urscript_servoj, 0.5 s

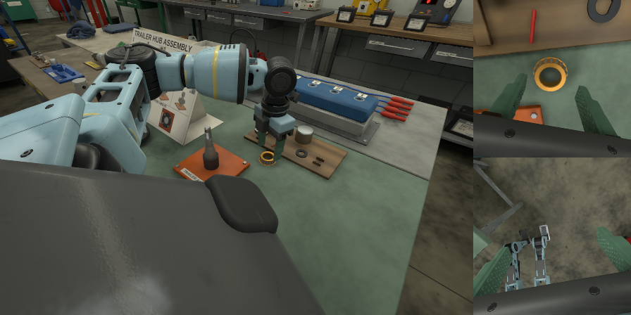R joints 10 137 42 101 134 -92 37, 444 -297 315, 0 0 -100, 0 -100 0, 110. L joints 132 83 -103 108 91 -88 32, 435 477 48, -1 0 -100, 13 -99 0, 64. Torso joints 350. Base. Head 67 42. Camera 165 77 438, 29 69 -67, 92 -39 0
servoj([0.1734, 2.3871, 0.7321, 1.7568, 2.3428, -1.6013, 0.6504]) # right
rq_move(0) # right
servoj([2.3088, 1.4439, -1.8036, 1.8763, 1.5889, -1.5317, 0.5573]) # left
rq_move(107) # left
set_torso([0.350])
set_base([0.000, 0.000, 0.0000])
set_head([1.1731, 0.7311])

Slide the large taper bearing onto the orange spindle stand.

servoj([2.2386, 1.4327, -1.8282, 1.8595, 1.5471, -1.4453, 0.5546]) # left
